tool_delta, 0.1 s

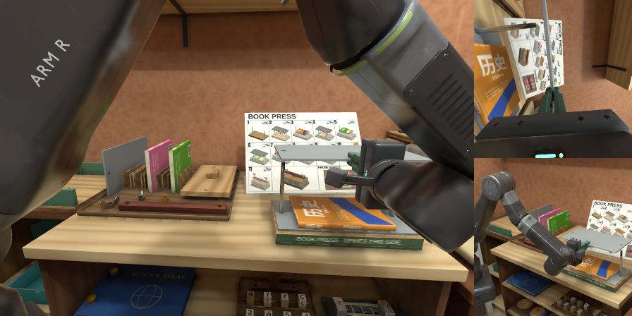R 241 123 472, 6 0 100, 0 -100 0, 4. Base. Camera 1118, 0 24 97, 100 0 0

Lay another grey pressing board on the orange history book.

R499486500499499500496 B500500500
